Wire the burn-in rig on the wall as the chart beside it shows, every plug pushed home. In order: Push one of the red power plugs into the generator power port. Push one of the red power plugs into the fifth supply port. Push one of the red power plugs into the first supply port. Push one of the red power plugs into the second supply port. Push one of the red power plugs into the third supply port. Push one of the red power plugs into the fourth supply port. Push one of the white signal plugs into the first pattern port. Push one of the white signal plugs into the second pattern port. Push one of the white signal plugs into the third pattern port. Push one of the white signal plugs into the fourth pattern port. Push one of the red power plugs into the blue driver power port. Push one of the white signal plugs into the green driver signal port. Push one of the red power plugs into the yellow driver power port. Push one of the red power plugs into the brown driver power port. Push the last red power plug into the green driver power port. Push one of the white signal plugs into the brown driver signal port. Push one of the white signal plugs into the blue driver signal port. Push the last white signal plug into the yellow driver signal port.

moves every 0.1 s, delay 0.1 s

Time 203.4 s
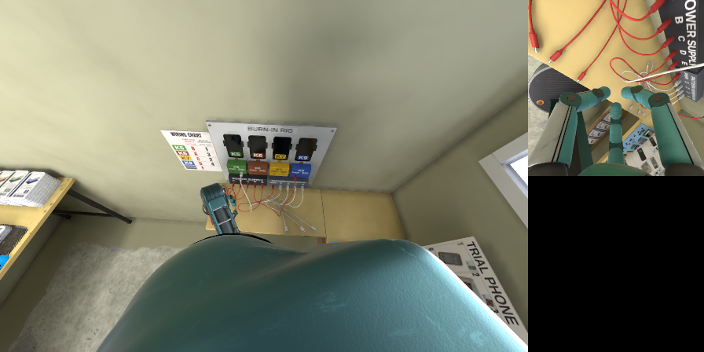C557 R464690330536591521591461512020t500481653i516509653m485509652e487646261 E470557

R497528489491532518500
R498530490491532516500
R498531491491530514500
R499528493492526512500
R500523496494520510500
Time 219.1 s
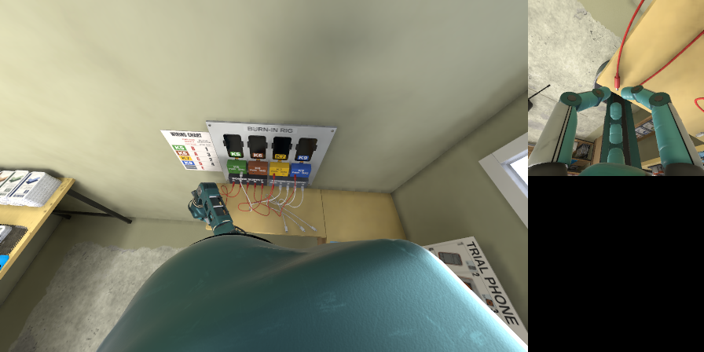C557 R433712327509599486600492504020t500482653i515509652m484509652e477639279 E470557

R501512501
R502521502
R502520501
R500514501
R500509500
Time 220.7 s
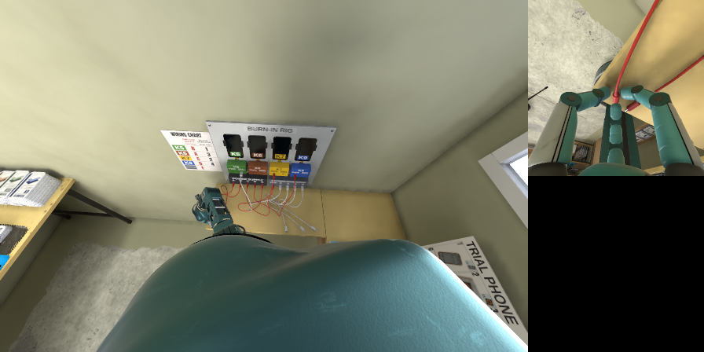C557 R434723327509599486600492504020t500482653i515509652m483510652e475637283 E470557

Rt500505500i495497500
Rt500503498i496498498m505497498
Rt500504497i494497496m508496497
hold
R500500500t500506497i491495495m510495496
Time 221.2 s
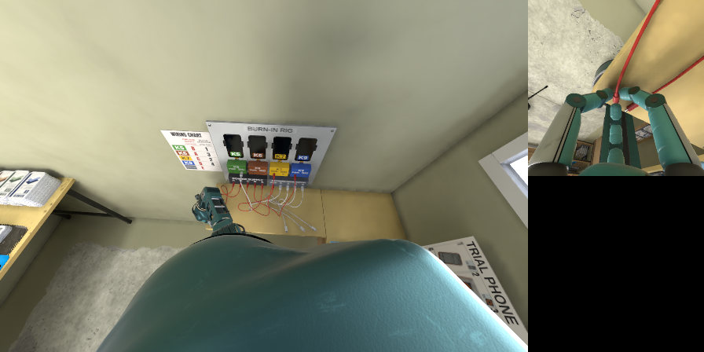C557 R434723327510598485599491504014t500487652i512507653m483510652e475637283 E470557

R500497500t500507497
R500492500i490495495m509495496
R500486500t500508496i489494494
R502480500501496499500t500509495i488493493m508496496
R506476501503488498500i487493492m509495495
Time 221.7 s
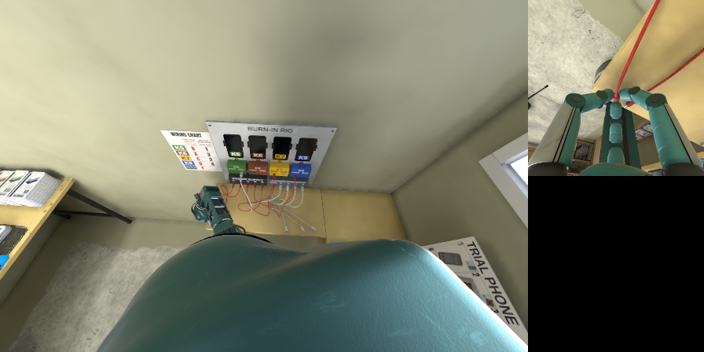C557 R434719326510598485599491504011t500488652i512507652m487507651e476638281 E470557

R509472504506479496500t500510495i486492492m510494495
R515469506510472493500t500511494i485491491m511494494
R521469508513467490500i485491491m512493494
R525472510514466488500t500512494i484490490m513493493
R528477510515467486500t500513493i483489489m513492492
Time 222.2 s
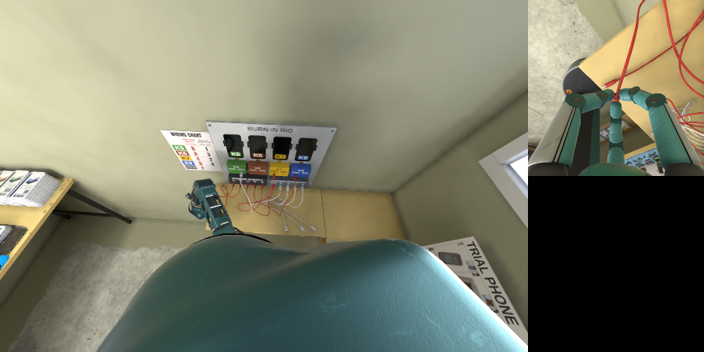C557 R442704330521597507588478542010t500488651i511507651m488507651e478640276 E470557

R530482511515468486500i483489489
R532486511514468485500
R533488511514467484500
R534489511513467483500i483489489
R533489511510468482500i483489489
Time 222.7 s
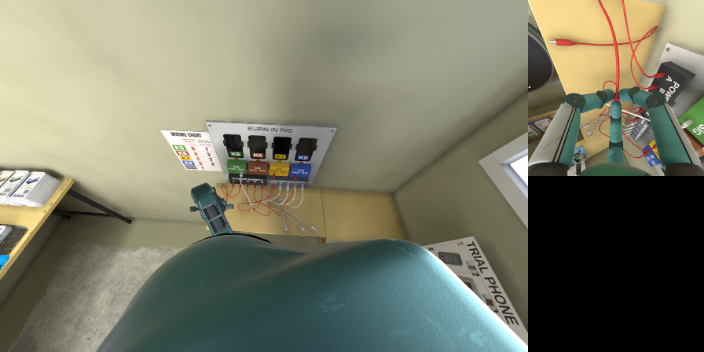C557 R458693337527583549539444573009t500488651i511506651m488507651e483644265 E470557

R533488512507468480500i483488489
R532486513505468478500i483488489
R531485514502469477500i484488489
R530483518499470476500i484488489
R528482523498472475500i484488489
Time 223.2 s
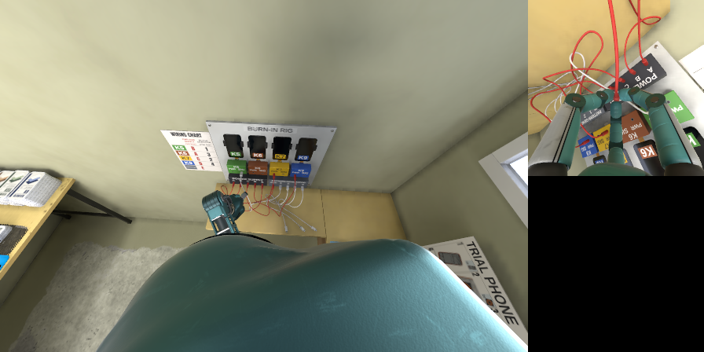C557 R476685344516567572470434569009t500488651i511506651m488507651e490647256 E470557

R524481529497474476500i484488489
R519483532496476479500t501513493i484488489
R512487530498481485500t501513493i484488489
R507492523500486490500t501513493i484487489
R503496512500493495500t501513493i484487489
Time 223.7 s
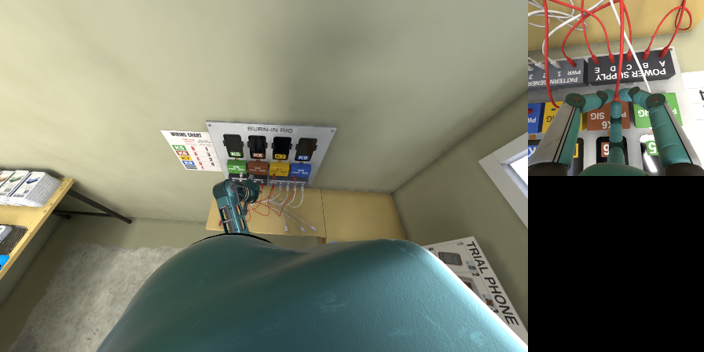C557 R488676358507567574421459545009t500488651i511506651m488507651e489646262 E470557

Rt501512494i486488491m512493493
Rt501509495i489490493m508496495
Rt501509495i489490493
R499500501t501509496i489490493
R499500505t501509496i489490493m508496496
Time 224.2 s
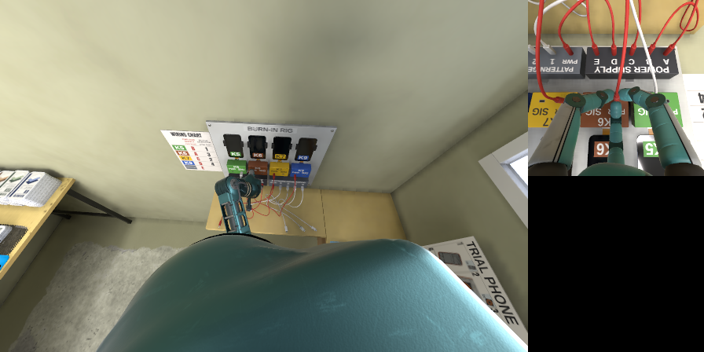C557 R488675361506567574416463540010t500488651i511507652m488507651e489645264 E470557

R500500508500501500500t501509496i489489493
R500500507t501510495i489489493
R500500505t501510495i489489493
R500500504t501510495i489489492
R500499503t501510495i488488492
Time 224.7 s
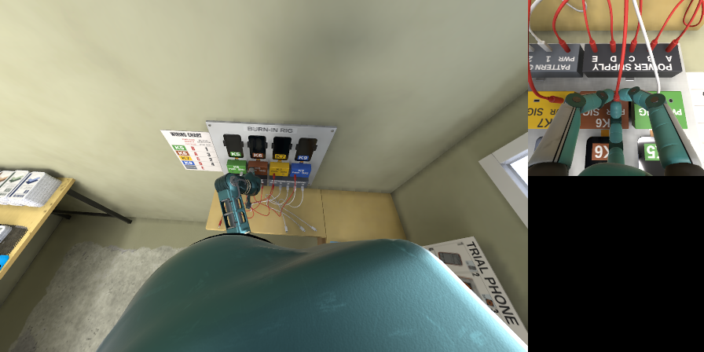C557 R488675364506567574417463541010t500488652i511507652m488507651e488645267 E470557

Rt501512493i487487490m510494494
R500499503501500500500t501513493i485486489m512493493
R499498502505500500500t501514492i484486488m513493492
R499498501509500499500t501514493i484486489
R500498500513500499500t501514493i485486489
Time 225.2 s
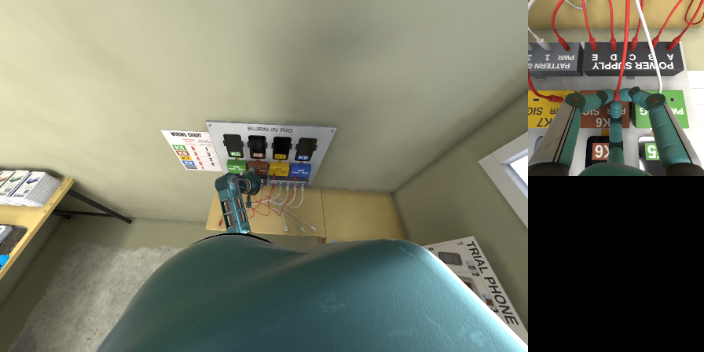C557 R489675365507565575417462540009t500488651i511506651m488507651e488645266 E470557

R500498500516500499500t501513493i485485489m512493493
R499497500512500499500t501514493i485485489
Rt501514492i485485488m506496496
Rt501513493i486485489m502499499
Rt501512494i488486491m499500501
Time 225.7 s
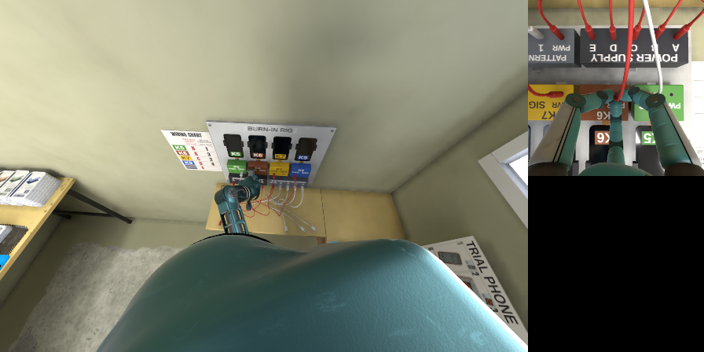C557 R488674365508550586416457533005t500488651i511506651m493504648e490646259 E470557

Rt501514492i485484488m502499499
R500500501502499500500t502521487i477480480m511494493
R500501502505499500500t502522486i475479478m513492491
R500502502505500500500t502522486i475478478
R500502503t502522486i475478478m512493493
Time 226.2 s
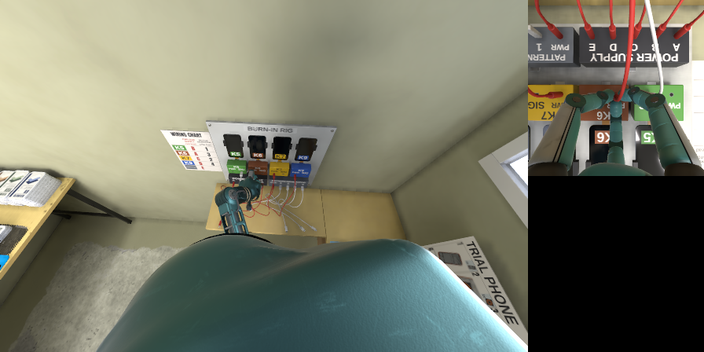C557 R488674365507547588416456530005t500489651i511506651m493504648e491646258 E470557

R500501505t502521487i476478478m511494493
R500501506t502521487i476478479
R500501506t502521487i476478479m510494494
Rt502521486i476478478
Rt502521487i476477478m509495495
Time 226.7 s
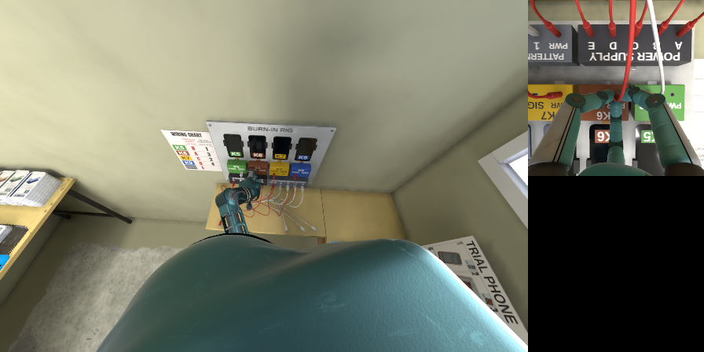C557 R488674366508545589416455530004t500489651i511506651m493504648e491646258 E470557

Rt502521487i476477478
Rt502521486i477477478
R501502505502499500500t502521487i477477479m508496496
R501503505505497500500t502521487i477477478
R501503506505497500500t502521487i477477479
R501502508t502521487i477477479m507496497
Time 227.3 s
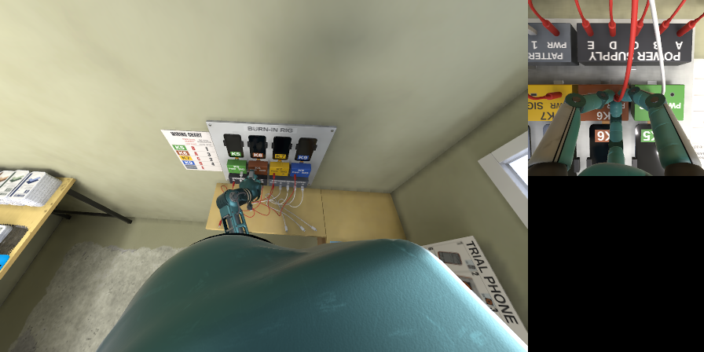C557 R489674366506542591415455527005t500489651i511506651m493504648e491647257 E470557

R500501510t502521487i477477479
R500501512t502521486i477476478m506497497
R500501513t502521486i477476478
R500501513t503521486i477476478m506497497
R500501512t500520489i474485481m519489486
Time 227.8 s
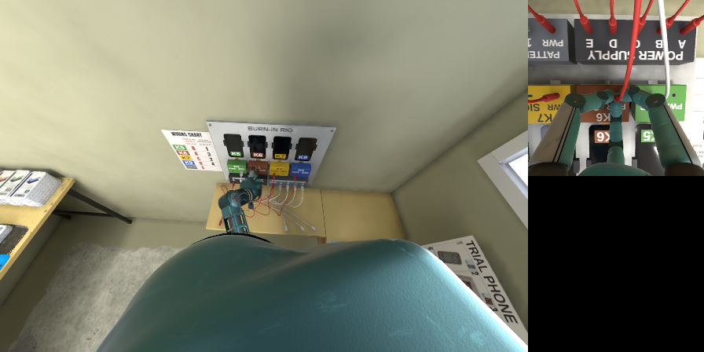C557 R489675368505540591415454525005t500489650i511506651m492504648e491647257 E470557

hold
hold
R500501506
R499500501
R499501499
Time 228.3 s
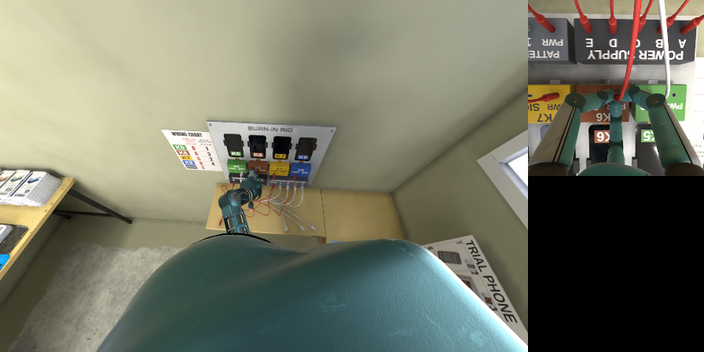C557 R489675368505540592415454525004t500489651i511506651m493504648e491647258 E470557

R499501497
hold
Rt500515491i480488486m511493492
Rt500516490i479487485m512493491
Rt500519489i476486483m515491489
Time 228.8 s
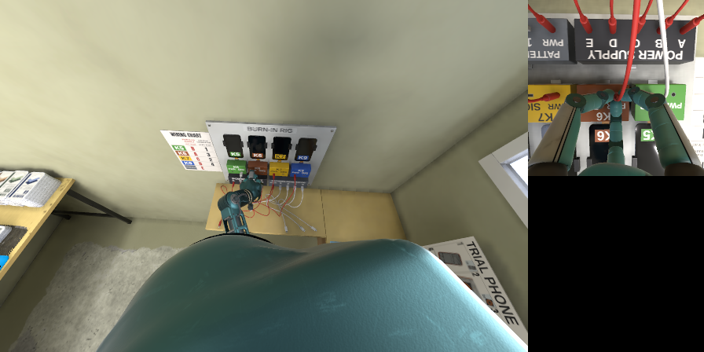C557 R489675366505540592415454524005t500489651i511506651m493504648e491647255 E470557

Rt500515491i480488487m512493491
R500500499t500505497i493496496m504497497
R500500500t500499500i501500500m499500500
Rt500499500m499501500
Rt500498500i501501500m498501500
R499500494t500498500i501501500m498501500
R499497488
R499490480
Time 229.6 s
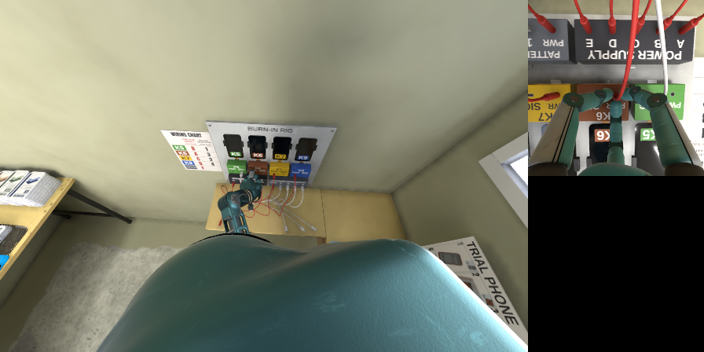C557 R489674365505540591415454525010t500485652i513508652m492505648e492647254 E470557

R498484476500501501500t500499500i501501500m499501501
R496487479502506507500t500498500i502501500m496502502
R495493483504511514500t500497500m495503503
R490498484505517520500t500498501m495503503
R486501483506521525500
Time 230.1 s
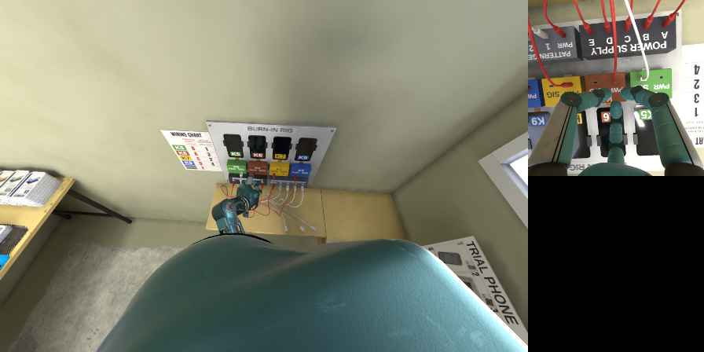C557 R487669355509538592423444530015t500483652i515509652m488507650e494647247 E470557

R483504482505523527500m498501501
R482506482504524527500
R482508485502524526500m499501501
R482511487500524526500
R481513489499525526500
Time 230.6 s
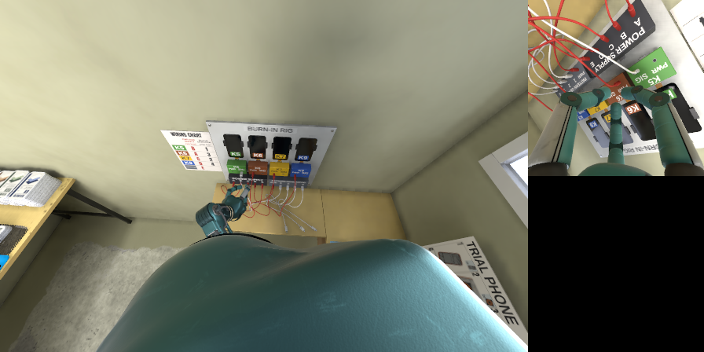C557 R479671345530539587476415547019t500482653i515509652m485509652e493647249 E470557

R480513490498526525500
R480513491497527524500
R481513491496527524500
R481512491495528523500
R481512492495528522500
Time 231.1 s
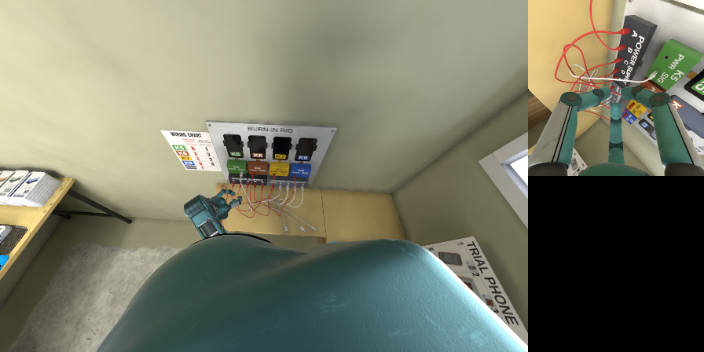C557 R468679338546560565540420545020t500482653i515509652m484509653e487646257 E470557

R482514492494528522500
R482515492493529522500
R482515492493529520500
R483517492493529519500
R483519492493530519500
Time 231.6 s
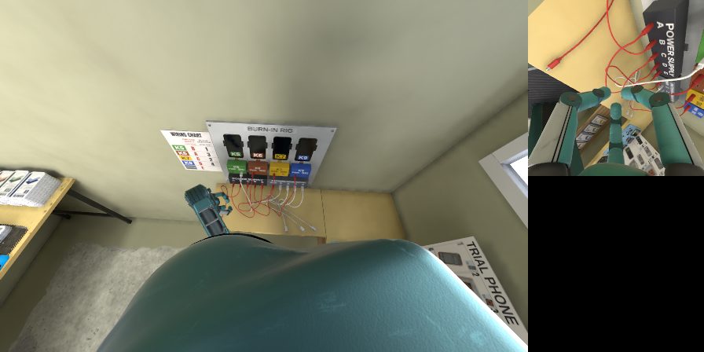C557 R458687333544584531585450516020t500482653i515509652m484509653e483645264 E470557

R484522492493530519500
R485525492492530519500
R487528492491530518500
R489529493492528516500
R491529494493526514500
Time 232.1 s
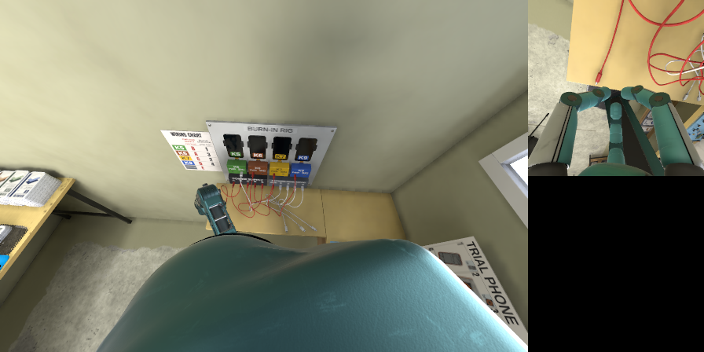C557 R448701328519598498593481468020t500482653i515509652m484509653e484645265 E470557

R494525496494522511500
R497519497495516508500
R499510498497509504500
hold
R500500500
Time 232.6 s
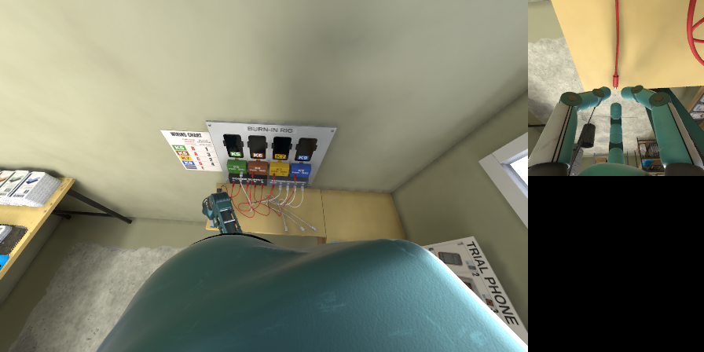C557 R444712325498599483578491438020t500482653i515509652m484509653e486645264 E470557

R500500500
R500502500
R501512501501501500500
R501521502
R501520502500501500500
R500514501
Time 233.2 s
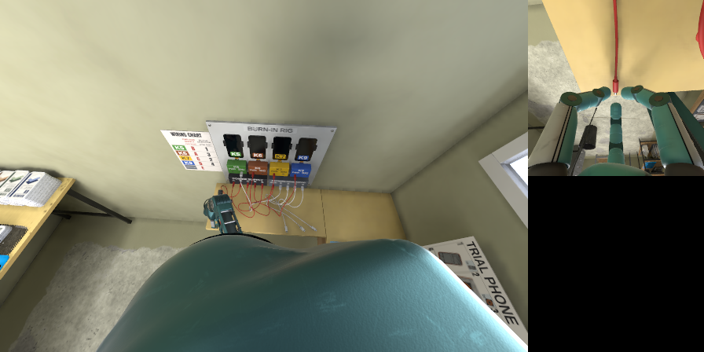C557 R445717326498599484577492437020t500482653i515509652m484509653e486645265 E470557

R500509500
R500505500
R500504499
R500504498
R500504498500501500500
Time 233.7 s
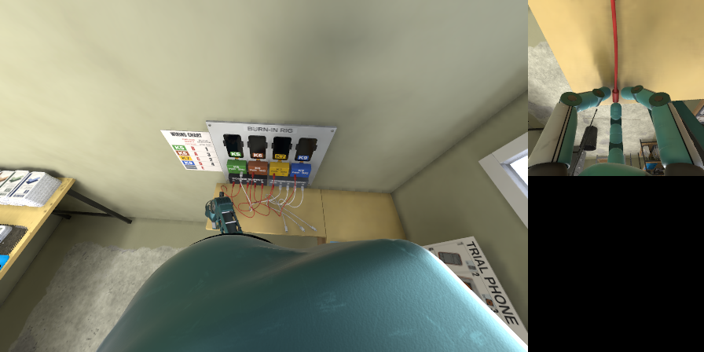C557 R444722326498599484577492437020t500482653i515509652m483510653e485644267 E470557

hold
hold
Rt500503500i499499501
Rt500506500i497498501
Ri496498500
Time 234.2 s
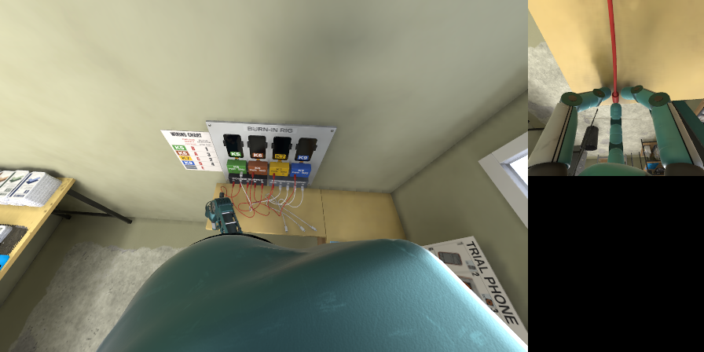C557 R444723326497599484576492436019t500483653i515509652m483510652e485645266 E470557

Rt500505500i495497500
Rt500502499i498499499m503499499
Rt500505497i494497497m506496497
Rt500506496i493496495m509495496
R501498500t500508496i491495495m510494496
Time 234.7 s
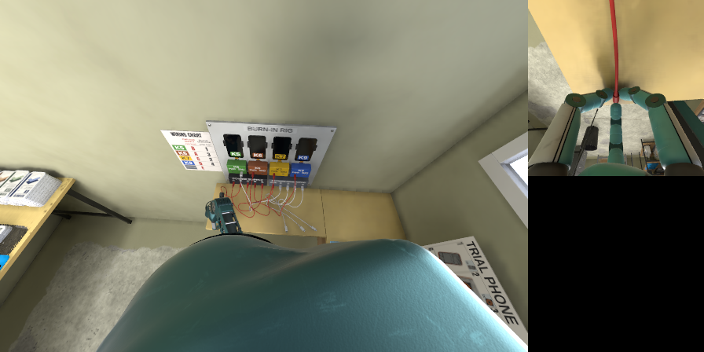C557 R444723326497599484576492436014t500487653i512507653m484509652e485644266 E470557

R501494500t500506497i494497497m507496497
R500488500t500506497i493496496
R499483500500498500500t500507497i492495496
R500480501501491497500t500508496i491495495m506497497
R501479502503483493500t500509496i490494495m507496497
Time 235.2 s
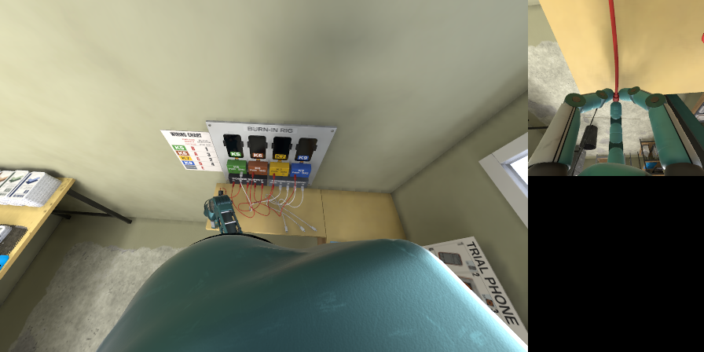C557 R444717325498599484578491438011t500487652i512507652m487508651e486645265 E470557

R501475506504475490500t500510495i489493493m508495496
R501472508505470488500
R502473510506468487500t500511494i487492492m510494494
R503476510506467486500t500512494i487491492m511494494
R504479510505467485500i487491492
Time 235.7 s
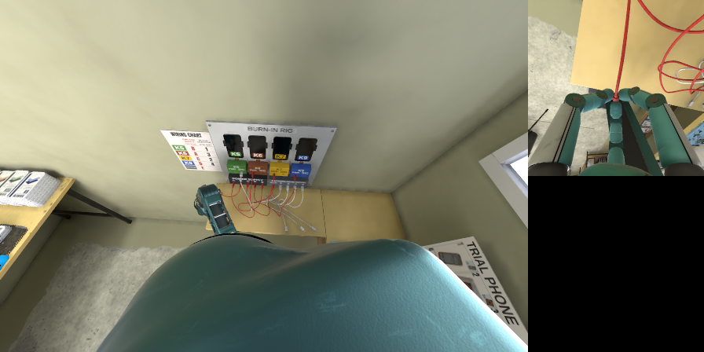C557 R446703330524597500596477483010t500488652i511506652m487507651e482643268 E470557

R504482510505468485500t500510495i489492493m509495495
R505485510505469485500i489492493
R505486511506469484500i489492493
R505487511505469483500i489492493
R505489511504469483500i489492493
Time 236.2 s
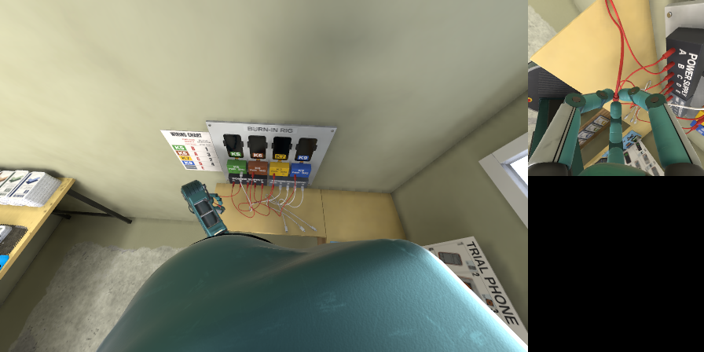C557 R450693336542585531578449535010t500488652i511506652m487507651e477642271 E470557

R505490511504469483500i489492493
R506490511504469482500i489492493
R506490511503469482500i489492493
R506490512502469481500i489491493
R507489513501470481500i489491493
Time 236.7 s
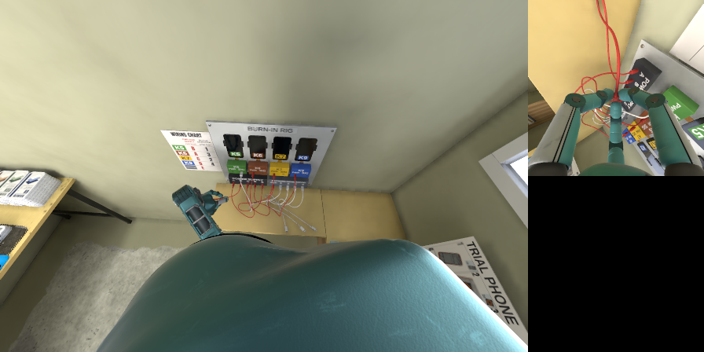C557 R453687344540568562526427564010t500488652i511506652m487507651e476642269 E470557

R507489514500470481500i489491493m508495495
R509489515499470480500i489491493
R510488516497470480500t500511495i489490493m509494495
R511488518495471480500i490491494m508495496
R512488519494472480500t501512494i488490492m510494494
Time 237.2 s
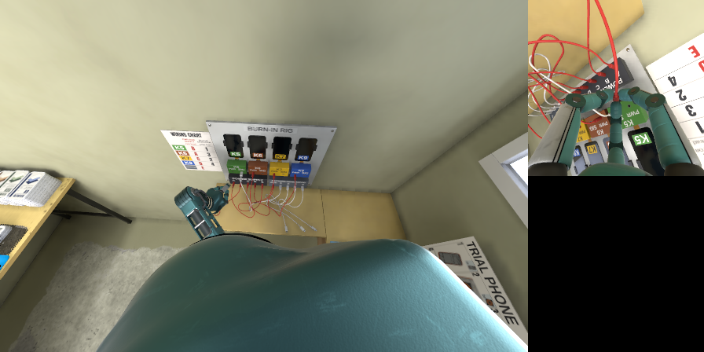C557 R457680352521559578461432562010t500488652i511506652m487507651e478643267 E470557

R512489520493474480500t501513493i486489490m512493493
R512491520492476482500t501515492i484487489m514492492
R509494517492481485500i484487489
R506496512494486489500t501515492i485487489
R503498507497492494500t501512493i488489491m511493493
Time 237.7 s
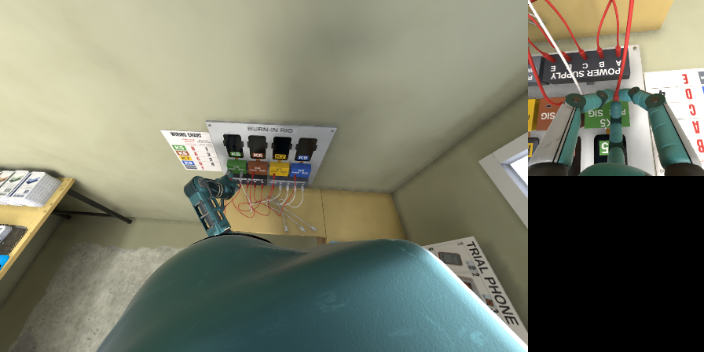C557 R463676362507566575419459543009t500488652i511506651m488507651e479642271 E470557

R501499502t501510495i490490494m508495496
Rt501510495i490490494m507495496
Rt501511495i490490494
Rt501511495i490490493
R500500503500499500500i490490493
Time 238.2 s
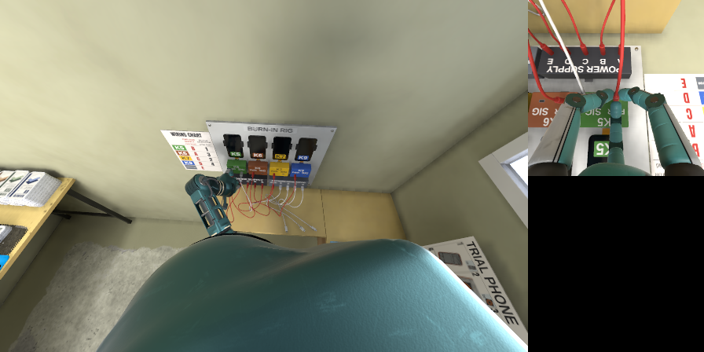C557 R463675363506567574416463540010t500488652i511506652m488507651e479642272 E470557

R500500507500498500500t501511494i490490492
R500500508500498500500t501511494i490490492
R499500506t501511494i490490493
R499500504t501511494i490490493
R500499503t501511494i490489493
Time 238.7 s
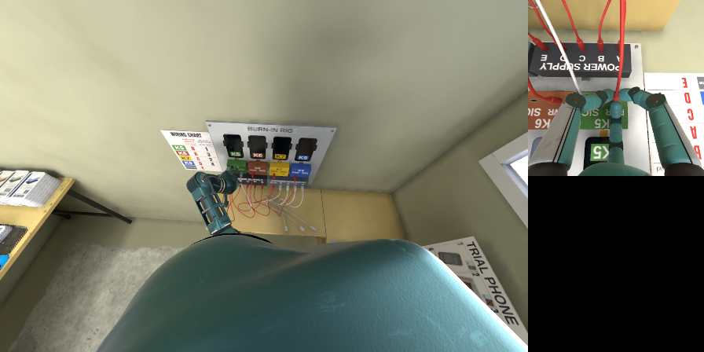C557 R463675366504567574415463538010t500488652i511506651m488507651e479641274 E470557

Rt501512494i489488492m508494495
R500499502t501513493i487487491m510493494
R500498502503500500500t501515492i485486489m512492492
R499498501507500500500t501515492i485486489m512492492
R499498500512500499500t501515492i485486489
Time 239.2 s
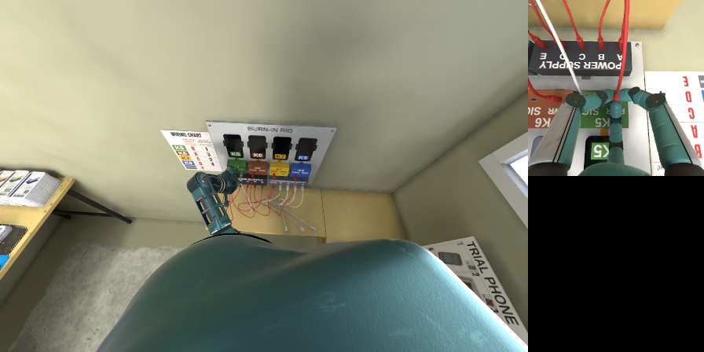C557 R464675367504565576415462537009t500488652i511506651m488507651e479641273 E470557

R499498500516500499500t501515492i485486490
R499497500513500499500t501515492i486486490m512493493
Rt501514492i486485489m507495496
Rt501515492i485485489m504497498
Rt501515492i485485488m504497498
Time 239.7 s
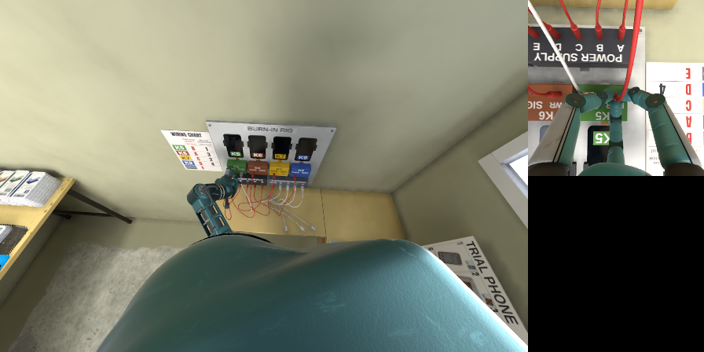C557 R463674367506550586415458530005t500488652i511506651m493504648e481644268 E470557

Rt501515492i485484488m503497498
R501500502502498500500t501522486i478480481m511493493
R501501503503497500500t501523485i477479479m513492491
R501501504503497500500t502524485i476479479m513492492
R501501506t502523486i476479479m512492492
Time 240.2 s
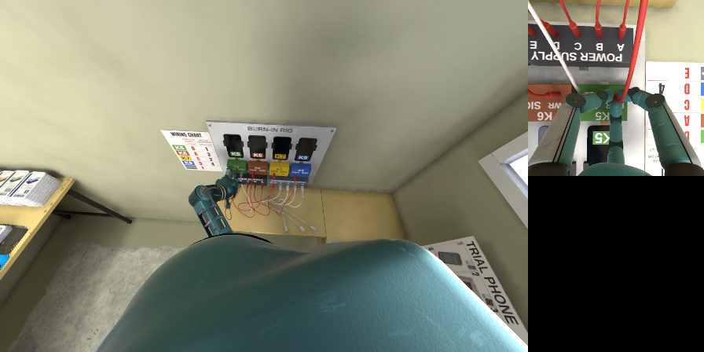C557 R463674367503548588414457527005t500489651i510506651m493504648e482644266 E470557

Rt502522486i476479478
Rt502522486i476479478m511493493
R500501505t502522486i476478478m511493493
Rt502522486i477479480m511493494
Rt502522486i477479480m510493494
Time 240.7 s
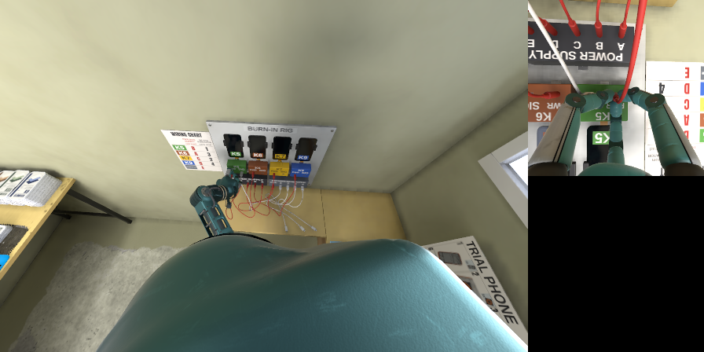C557 R464674368503547588413457526005t500489651i510506651m493504648e482644266 E470557

R500502504504500500500t502523486i477478479m510494494
R500504504510501499500t502523485i477478478
R499504504511501499500t502523486i477478479m509494495
R499503505506501500500t502523486i478478479m509494495
Rt502523485i478478479m508494495
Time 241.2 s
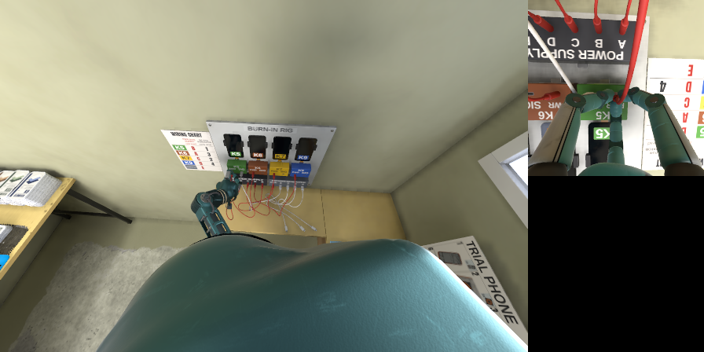C557 R464675368504536593413455521005t500489651i510506651m493504648e483645264 E470557

Rt502523485i478478479
Rt502523486i478477479m508495496
Rt502523485i478477479
Rt502523485i478477479m507495496
R500501506501499500500t502523485i478477479m507495496
R500501508503499500500t502523485i479477479m507495496
R500501510504500500500t502523485i479477479m506496497
